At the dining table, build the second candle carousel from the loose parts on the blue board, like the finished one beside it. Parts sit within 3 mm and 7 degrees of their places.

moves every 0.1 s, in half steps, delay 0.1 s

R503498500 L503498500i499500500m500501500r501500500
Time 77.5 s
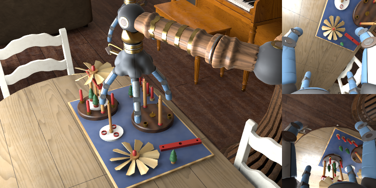C534 R481699667500600500507500400196t500390679i609500679m500609679r391500679e553638743 L489675502500600500493500600195t500610679i610500679m500390679r390500679e580615452

R502496511 L504500507t500494500i494500500m500506500r506500500
R501492528 L504502520500502500500t500488500i488500500m500512500r512500500
R498486552 L506504534500506500500t500489500i488500500m500511500r512500500
R495480576 L508508549500508500500t500491500i489500500m500511500r511500500
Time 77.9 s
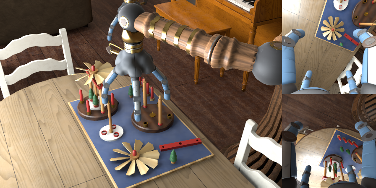C534 R481698671500600500507500400196t500390679i609500679m500609679r391500679e554638744 L489676505500600500494500600181t500601679i601500679m500399679r399500679e579616452

R494476593e533480535 L510512560500508500500t500494500i489500500m500511500r511500500
R494474602 L511514570500510500500t500495500i489500500m500511500r511500500e469506522
R495474603 L511514576500512500500t500495500i489500500m500511500r511500500e464508526
R494474602 L511514579500512500500t500493500i489500500m500511500r511500500e463512527
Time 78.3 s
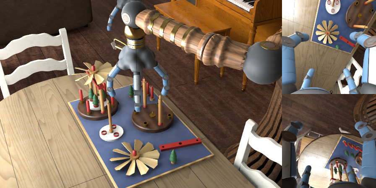C534 R479693692500600500508500400196t500390679i609500679m500609679r391500679e562634752 L491679519500600500501500600160t500592679i587500679m500413679r413500679e575617455

R494474596 L512516577500510500500t500492500i489500500m500511500r511500500e461512529
R496476589 L512518577501510501500t500491500i489500500m500511500r511500500e463510530
R497482569 L512518574501512501500t500491500i488500500m500512500r512500500e463512533
R499484547 L512514574500512500500t500491500i488500500m500512500r512500500e460510536
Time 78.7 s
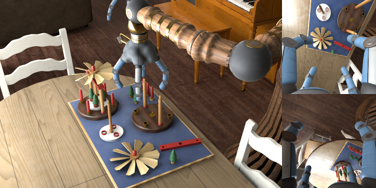C534 R477688713500600499508499400196t500390679i609500679m500609679r391500679e570630758 L493683536500600499509501600137t500582679i574500679m500426679r426500679e568619461

R500490524 L511516576501512499500t500491500i488500500m500512500r512500500e461510537
R501496507 L511516576503512500500t500491500i488500500m500512500r512500500
L512516574501512501500t500490500i488500500m500512500r512500500
L512516574500510500500t500488500i488500500m500513500r512500500
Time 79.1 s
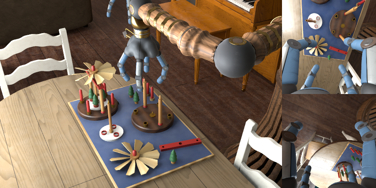C534 R477687718500600500507500400196t500390679i609500679m500609679r391500679e572629760 L495686553500600500519500598111t500571679i560500679m500440679r440500679e559621469

L512516574500510500500t500488500i487500500m500513500r513500500e460512549
L512516574501512501500t500488500i487500500m500513500r513500500e461506550
L514516576503512500500t500487500i487500500m500513500r513500500
L512518574501512499500t500487500i487500500m500513500r513500500
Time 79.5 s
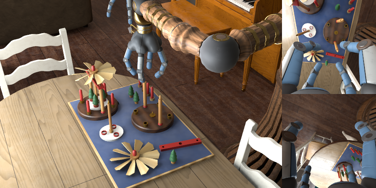C534 R477687718500600500507500400196t500390679i609500679m500609679r391500679e572629760 L498690570500600499527501596081t500556679i545500679m500455679r455500679e551622479

L512516574500512500500t500487500i489500500m500511500r511500500
L512518574501512501500t500487499i494500499m500506499r506500499e467510556
L511520573501510501500t500487499i496500499m500504499r504500499e470510556
L511520573501510501500t500496498i492500497m500508497r508500497e471514558
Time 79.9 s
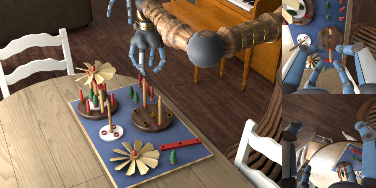C534 R477687718500600500507500400196t500390679i609500679m500609679r391500679e572629760 L500695587500600499535501594053t500539679i533500679m500467679r467500679e544625491

L513524572501512501500t500490495i480500491m500520491r520500491e471514563
L513528572500512500500t500497501i500500501m500500501r500500501
L511530570503510500500t500494499i495500498m500505498r505500498
L510534569503510500500t500488496i488500494m500512494r512500494
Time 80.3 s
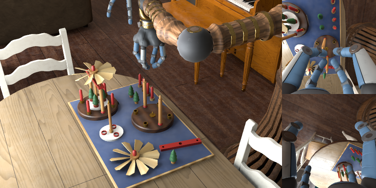C534 R477687718500600500507500400196t500390679i609500679m500609679r391500679e572629760 L502701604500600499543501590034t500531677i524500676m500476676r476500676e537628504

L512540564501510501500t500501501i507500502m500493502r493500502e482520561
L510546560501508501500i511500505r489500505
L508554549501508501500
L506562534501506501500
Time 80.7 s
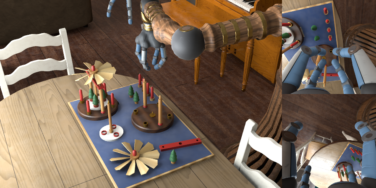C534 R477687718500600500507500400196t500390679i609500679m500609679r391500679e572629760 L504711618500600500549500587038t500530678i528500678m500472677r472500678e534633517

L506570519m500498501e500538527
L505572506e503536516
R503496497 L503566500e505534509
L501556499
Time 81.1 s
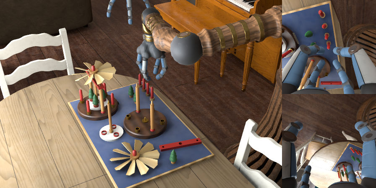C534 R477687718500600500507500400196t500390679i609500679m500609679r391500679e572629760 L504726622500600500551500586043t500531678i531500679m500468679r469500679e534641523

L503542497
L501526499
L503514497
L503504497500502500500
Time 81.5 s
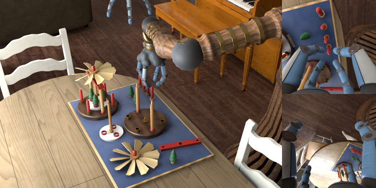C534 R477687718500600500507500400196t500390679i609500679m500609679r391500679e572629760 L504735622500600500551500586043t500531678i531500679m500468679r469500679e535646523

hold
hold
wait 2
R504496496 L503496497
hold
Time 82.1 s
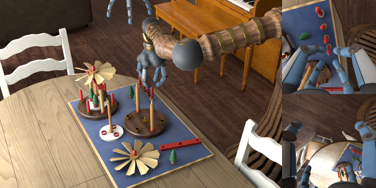C534 R477687718500600500507500400196t500390679i609500679m500609679r391500679e572629760 L504735622500600500551500586043t500531678i531500679m500468679r469500679e535647523

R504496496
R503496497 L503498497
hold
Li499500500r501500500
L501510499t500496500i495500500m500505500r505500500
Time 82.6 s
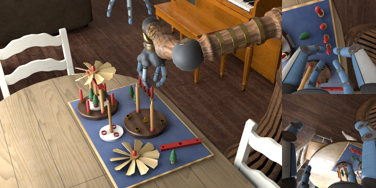C534 R477686717500600500507500400196t500390679i609500679m500609679r391500679e572629760 L504735622500600500551500586043t500531678i531500679m500468679r469500679e535647523

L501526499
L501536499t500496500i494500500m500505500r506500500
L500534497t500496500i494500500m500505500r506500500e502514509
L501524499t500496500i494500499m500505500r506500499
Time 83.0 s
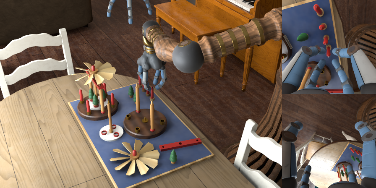C534 R477686717500600500507500400196t500390679i609500679m500609679r391500679e572629760 L504740622500600500551500586035t500528678i527500679m500473679r473500679e535650524

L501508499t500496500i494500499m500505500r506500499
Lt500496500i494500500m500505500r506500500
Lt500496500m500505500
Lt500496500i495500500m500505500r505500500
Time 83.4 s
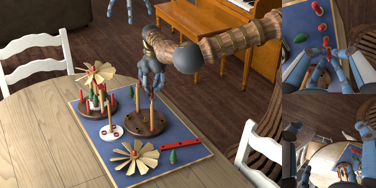C534 R477686717500600500507500400196t500390679i609500679m500609679r391500679e572629760 L504743622500600500551500586025t500523679i520500679m500478679r480500679e536651524

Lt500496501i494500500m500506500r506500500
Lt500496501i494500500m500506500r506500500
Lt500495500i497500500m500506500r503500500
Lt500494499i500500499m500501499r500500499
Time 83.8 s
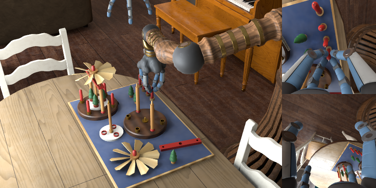C534 R477686717500600500507500400196t500390679i609500679m500609679r391500679e572629760 L504743622500600500551500586015t500518679i515500680m500483680r485500680e536651524

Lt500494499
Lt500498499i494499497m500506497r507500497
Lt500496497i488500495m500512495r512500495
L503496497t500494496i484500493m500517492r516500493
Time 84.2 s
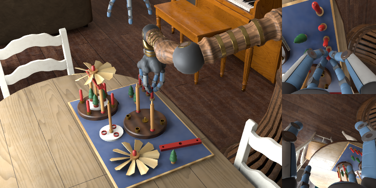C534 R477686717500600500507500400196t500390679i609500679m500609679r391500679e572629760 L504743622500600500551500586010t500513679i515500679m500483680r485500679e536651524

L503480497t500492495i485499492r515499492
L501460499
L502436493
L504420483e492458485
